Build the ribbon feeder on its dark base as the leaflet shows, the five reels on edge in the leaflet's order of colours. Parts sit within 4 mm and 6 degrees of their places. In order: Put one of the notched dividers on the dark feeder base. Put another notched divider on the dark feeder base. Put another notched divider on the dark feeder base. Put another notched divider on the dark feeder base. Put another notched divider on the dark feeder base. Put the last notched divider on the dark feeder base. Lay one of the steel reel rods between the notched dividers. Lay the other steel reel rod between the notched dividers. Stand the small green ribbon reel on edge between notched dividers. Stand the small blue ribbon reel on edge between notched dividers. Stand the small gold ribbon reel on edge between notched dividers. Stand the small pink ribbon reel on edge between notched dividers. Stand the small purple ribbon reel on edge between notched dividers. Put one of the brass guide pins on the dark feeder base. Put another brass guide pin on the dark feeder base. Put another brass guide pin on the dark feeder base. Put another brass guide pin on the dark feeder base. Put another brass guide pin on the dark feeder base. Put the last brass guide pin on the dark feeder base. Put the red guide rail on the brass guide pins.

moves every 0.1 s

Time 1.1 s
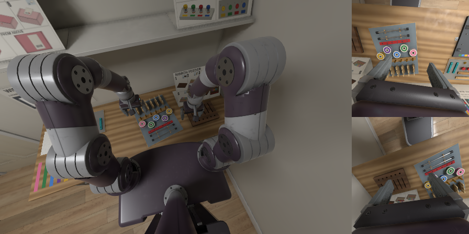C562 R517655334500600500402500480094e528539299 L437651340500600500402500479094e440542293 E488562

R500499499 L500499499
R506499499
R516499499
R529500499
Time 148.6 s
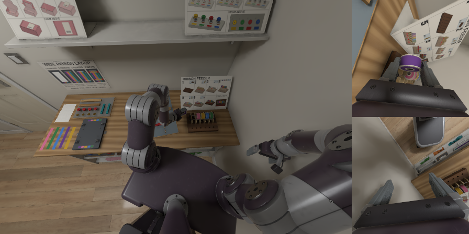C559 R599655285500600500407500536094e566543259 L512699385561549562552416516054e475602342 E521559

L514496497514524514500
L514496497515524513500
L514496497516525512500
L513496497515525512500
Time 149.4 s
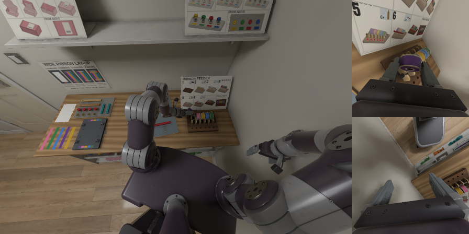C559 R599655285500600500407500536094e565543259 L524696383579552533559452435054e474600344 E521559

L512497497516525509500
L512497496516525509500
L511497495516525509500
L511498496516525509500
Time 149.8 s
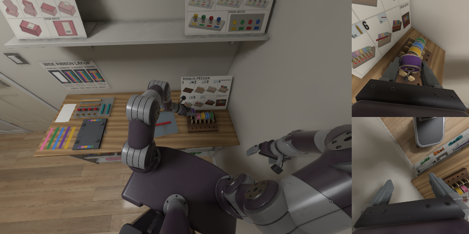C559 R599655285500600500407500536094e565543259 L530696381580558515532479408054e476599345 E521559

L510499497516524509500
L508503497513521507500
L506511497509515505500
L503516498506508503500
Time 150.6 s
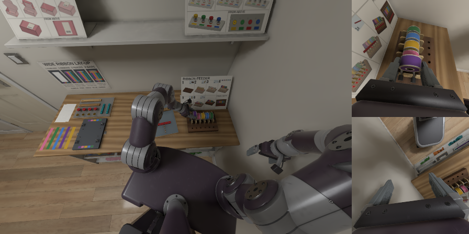C559 R599655285500600500407500536094e565543259 L533703380576564504506500400054e480605347 E521559

hold
L499503499
L499507499500500501500
L499507499
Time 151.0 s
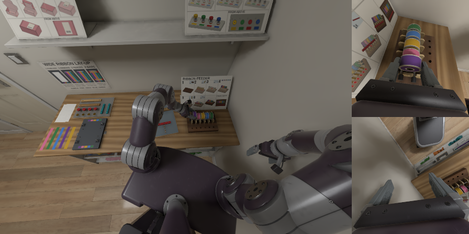C559 R599655285500600500407500536094e565543259 L533705380576565504506500400054e480606347 E521559

L499507499
L499507499
L499508499
L500509499
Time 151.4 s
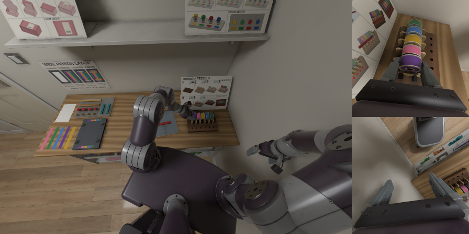C559 R599655285500600500407500536094e565543259 L533709380576565504506500400054e480610347 E521559

L500510499
L499506499
hold
hold
L499500499500500500512
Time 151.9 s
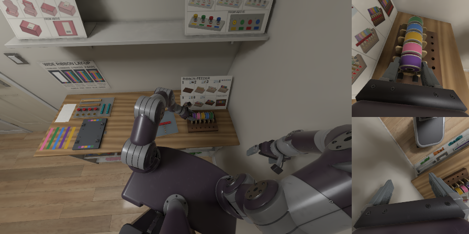C559 R599655285500600500407500536094e565543259 L533712380576565504506500400054e480613347 E521559

hold
hold
hold
L500498499
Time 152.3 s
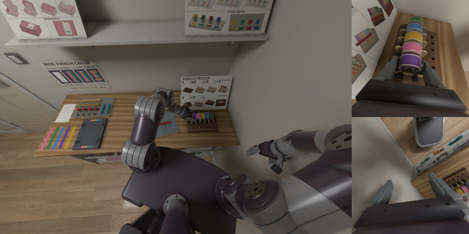C559 R599655285500600500407500536094e565543259 L533712380576565504506500400066e480613347 E521559

L500490499
L499480500
L499472500
L500469499
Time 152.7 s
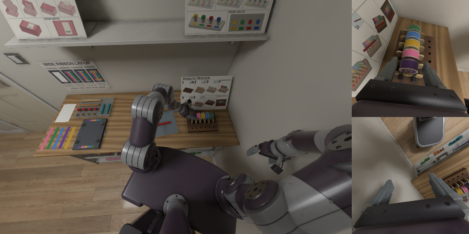C559 R599655285500600500407500536094e565543259 L533702380576565505506500400066e480605346 E521559

L501473499
L501480499
L500489499
hold
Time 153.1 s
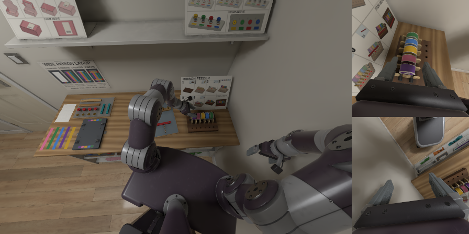C559 R599655285500600500407500536094e565543259 L533696380576565505506500400066e480598345 E521559

hold
hold
L489497506500497500460
L477496514500494500460
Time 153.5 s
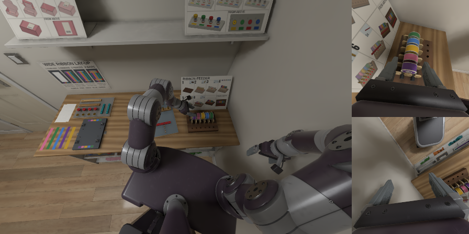C559 R599655285500600500407500536094e565543259 L530695382576565507509500400049e478597345 E521559

L465495521500491500460
L457494525500489500489
L453493528500488500500
L453493528500487500500
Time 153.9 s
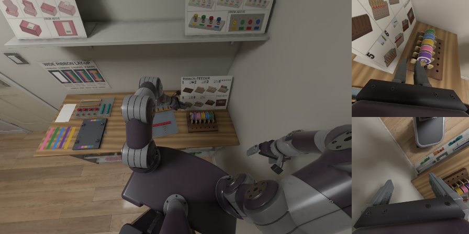C559 R599655285500600500407500536094e566543259 L511692394574565519525500403022e467596347 E521559

L454493528500487501500
L457493526500488501500
L468496519500491500500
L479499512501494500500
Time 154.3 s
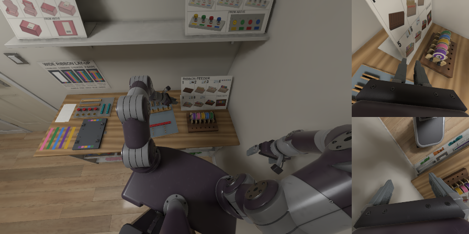C559 R599655285500600500407500536094e566543259 L495691404570565530540499408022e457595348 E521559

L490500505
hold
L500499499
hold
hold
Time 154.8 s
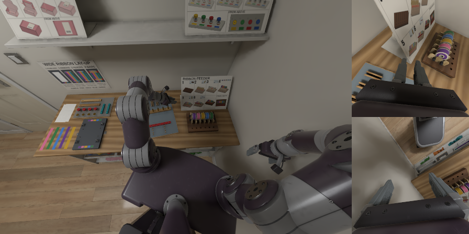C559 R599655285500600500407500536094e566543259 L493691405569565532541500409022e456596348 E521559

L500499500499499500500
L499499503497495499500
L498500506494490498500
L498500509491485498500
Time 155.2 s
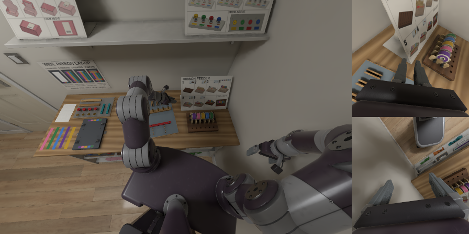C559 R599655285500600500407500536094e566543259 L493691406568565534548495413022e456596349 E521559

L496500512488480496500
Re500499500 L495500515486474494500e505500499
Re500499500 L493500517484470493500e506500497
L491499518482465491500e507497499
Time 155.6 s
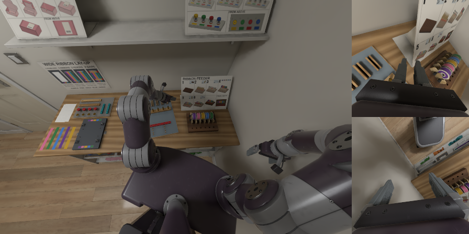C559 R599655285500600500407500536094e566542259 L490691413559568543575473440022e458595348 E521559

L490499518481461488500e507497499
Re500500500 L489500517480457486500e508498498
L487499516480453483500e508497498
Re501498501 L486499514480450481500e509497498
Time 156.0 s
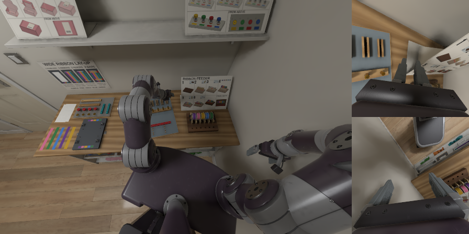C559 R599655285500600500407500536094e566542259 L486692421542572555583445507022e461594348 E521559

L486501510480448479500e510497498
Re501499501 L487501507481447478500e510498497
L487501503483445476500e510499496
L488501500485445476500e510497498
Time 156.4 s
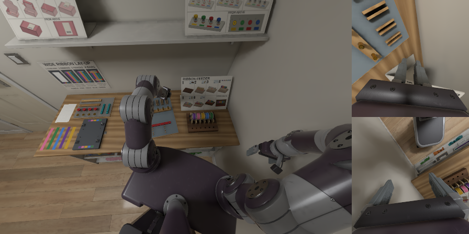C559 R599655285500600500407500536094e566542259 L480693425524577559536436568022e465594347 E521559

L490502496485445476500e510498498
L491503492487447477500
L494502489489448478500
L496501487490450479500e508496499
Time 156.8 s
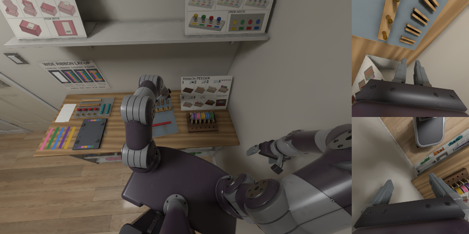C559 R599655285500600500407500536094e566542259 L476694422504584554441459570022e469592346 E521559

L498503486491453481500
L500503486492456483500
L502503484493461485500
Re497503497 L503501486494466487500e505497500
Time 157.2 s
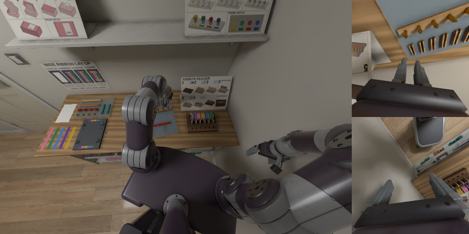C559 R599656285500600500407500536094e566543259 L476696416495590543403487518022e472593344 E521559

L502500488495471490500e504496502
L502500489496478493500
L503500492498484495500
L502501494498490496500
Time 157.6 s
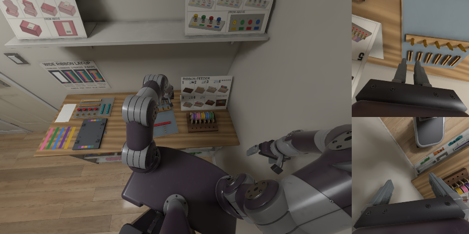C559 R599655285500600500407500536094e566543259 L477696412493593536401498485022e473591345 E521559

L500499497499495498500
hold
hold
L500507499
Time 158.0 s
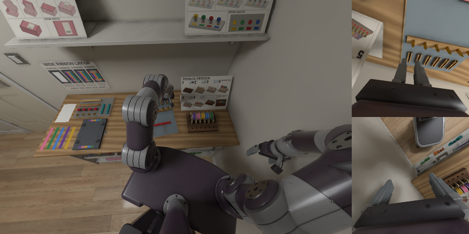C559 R599655285500600500407500536094e566543259 L477696411493594534403501478022e473591345 E521559

L500515499
L500520500
L500522499
L500519499
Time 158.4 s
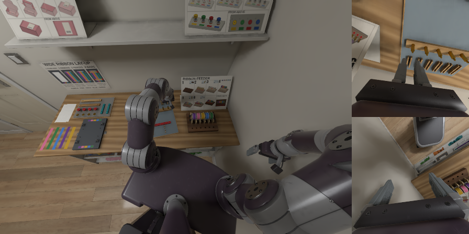C559 R599655285500600500407500536094e566543259 L477703411493594534402500478022e474598346 E521559

L500513499
L499506499
hold
L500499499
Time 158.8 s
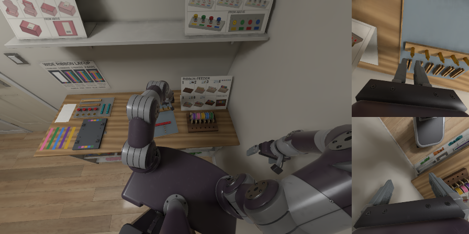C559 R599655285500600500407500536094e566543259 L477709411493594534402501478022e474602347 E521559

hold
hold
hold
L498507498500500501500
L497516497
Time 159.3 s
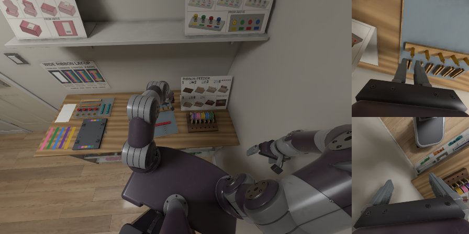C559 R599655285500600500407500536094e566543259 L477710411492594534402500478022e474603347 E521559

L498520498
L499520499
L500516499
L500511498
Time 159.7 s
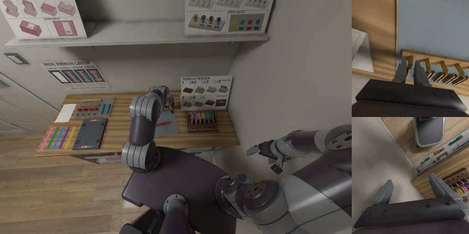C559 R599655285500600500407500536094e566543259 L477719410492594534402499478022e474611347 E521559

L500505499
hold
hold
hold
